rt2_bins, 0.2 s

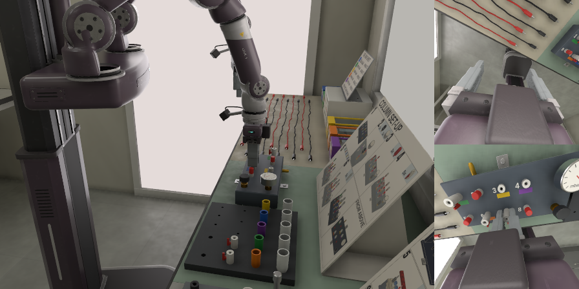R 453 -92 850, 1 0 -100, -29 -96 -1, 14. L 444 219 984, 0 0 -100, 0 -100 0, 94. Base. Camera 294 -1039 1297, 5 92 -38, 100 -6 -1

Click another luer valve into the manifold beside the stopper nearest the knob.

0 128 128 128 127 129 128 171 128 128 128 128 128 128 0 128 128 128
